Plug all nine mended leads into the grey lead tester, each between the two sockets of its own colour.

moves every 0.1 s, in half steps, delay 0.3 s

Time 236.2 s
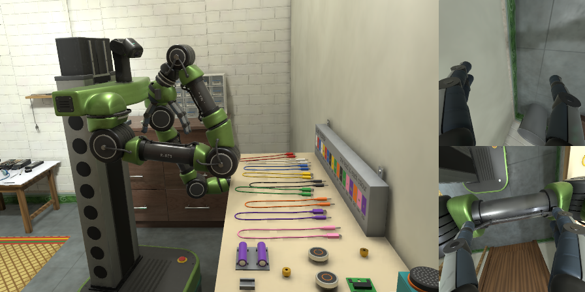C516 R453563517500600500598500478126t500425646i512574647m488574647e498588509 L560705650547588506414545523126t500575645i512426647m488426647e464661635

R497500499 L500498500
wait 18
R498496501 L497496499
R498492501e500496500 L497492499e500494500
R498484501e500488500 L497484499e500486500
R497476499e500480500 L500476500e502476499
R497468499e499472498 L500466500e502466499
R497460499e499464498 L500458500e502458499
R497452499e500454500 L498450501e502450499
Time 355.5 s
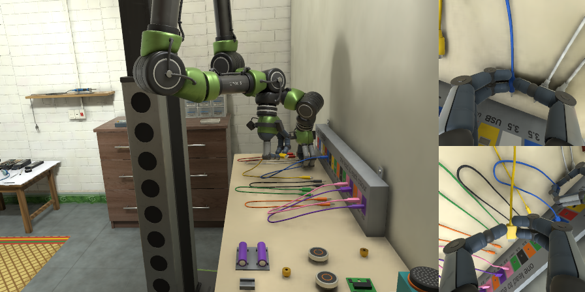C516 R542586501534592521560461570009t500485628i512508630m488512630e462515456 L572610540502598481489519597002t500510626i512491630m488491630e507518576

L498506501
L498504501
L498500501
L498498501
L498494501
L498492501
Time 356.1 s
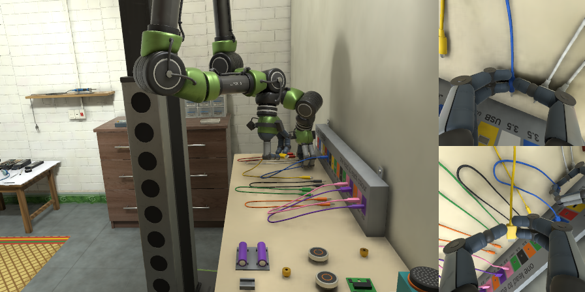C516 R543586501534592521560461570009t500485628i512508630m488512630e462515456 L572610540503598479489521597002t500510627i512491631m488490631e505518576

L498486501503500501500
L497482499504500500500
L497476499507500501500t500498499
L499472498510500502500i500502499
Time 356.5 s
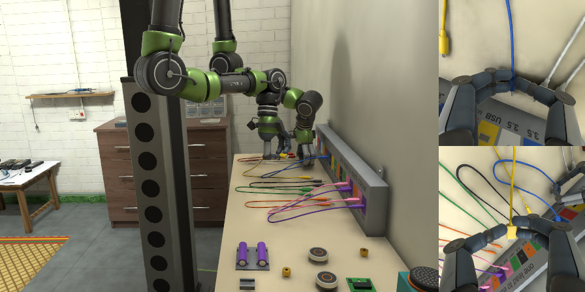C516 R543586501534592521560462570009t500485628i512508630m488512630e462515456 L572609540502598479489521597001t500511628i512492630m488492630e505518577

L500478500t500498499m500502499
Lt500499502i500502501m500502501
Lt500498502
Lt500498502
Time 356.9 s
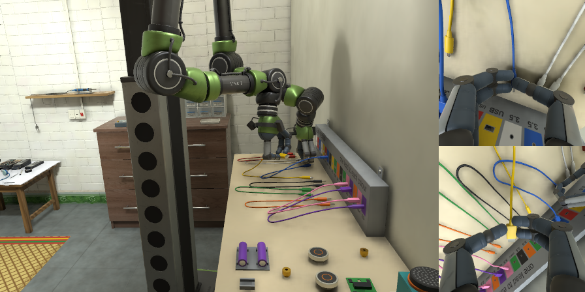C516 R543586501534592521560462570009t500485628i512508630m488512630e462515456 L572606540502599483488517598000t500509627i512494629m488494629e505518577

Lt500495497i500504498m500504498
Lt500486489i500512493m500511493
Lt500480482i500517488m500517488
Lt500485488i500513492m500513492
Lt500494497i500506497m500506498
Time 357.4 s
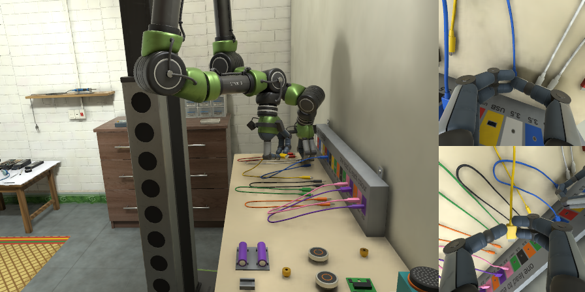C516 R543586501534592521560462570009t500485628i512508630m488512630e462515456 L572605540502599484488516598000t500506629i512496630m488496630e505518576

Lt500500501i500501500m500500501
Lt500503502i500498501m500498501
Lt500505503i500496502m500496502
hold
Lt500503502
hold
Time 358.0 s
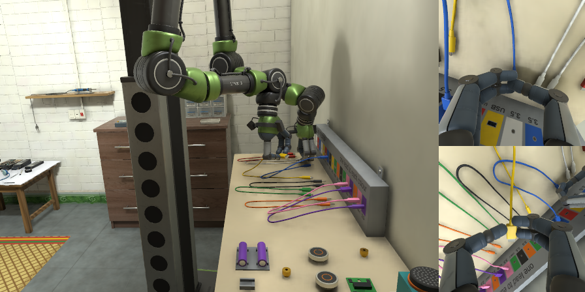C516 R543586501534592521560462570009t500485628i512508630m488512630e462515456 L572605540502599484488516598000t500503626i512499629m488498629e505518576

Lt500502501
Li500499500
L500496500503498501500i500499500m500499500
L503488501509494500500t500506501i500494500m500494500
L504478500514490501500t500511501i500489500m500489500
L506472499520488503500t500512501i500488500m500488500
L506472499520488503500t500508501
